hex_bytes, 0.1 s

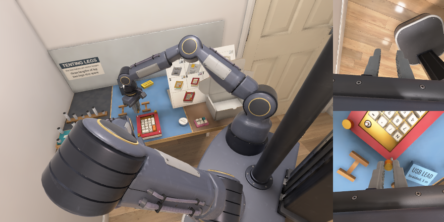R -228 652 665, 0 100 0, -54 0 -84, 15. L -181 615 325, 0 100 0, 90 0 43, 27. Base. Camera 1590, -7 71 70, 100 10 0

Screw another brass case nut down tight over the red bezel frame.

7EB814803800805776ED7800800800800800800C03800800800
